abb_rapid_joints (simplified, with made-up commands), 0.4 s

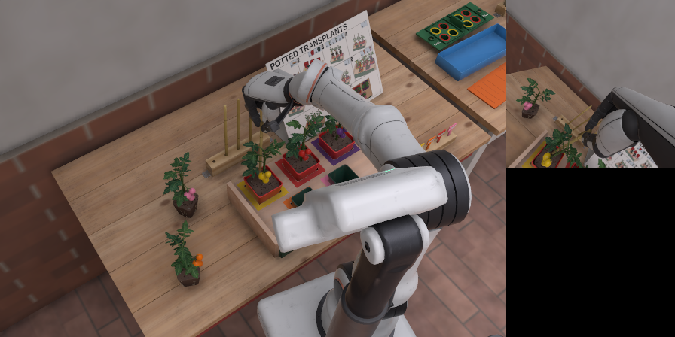R joints 8 -8 127 31 31 -68, 566 17 1123, 9 -2 -100, 93 37 8, 0, tips 21 54 176, 23 78 177, 9 64 89, -15 61 80, -31 59 72. Torso joints 595. Base. Camera -211 353 2119, 54 -22 -82, -37 -93 0
MoveAbsJ [7.6,-7.6,127.1,31.5,31.4,-68.2], v10, fine, tool0;
g_MoveTo 0.0;
Set_thumb [21.2,53.7,175.6];
Set_index [23.1,77.7,177.3];
Set_middle [9.0,64.5,88.8];
Set_ring [-14.6,60.6,79.7];
Set_little [-31.1,59.0,72.4];
Set_torso [595.0];
Set_base [0.0,0.0,0.0];

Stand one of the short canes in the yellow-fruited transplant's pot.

MoveAbsJ [7.4,-5.6,129.1,37.8,27.9,-73.3], v80, fine, tool0;
Set_thumb [22.3,61.6,173.6];
Set_index [24.2,69.6,174.4];
Set_middle [8.9,64.4,88.7];
Set_ring [-14.9,61.1,79.3];
Set_little [-30.2,58.3,72.4];
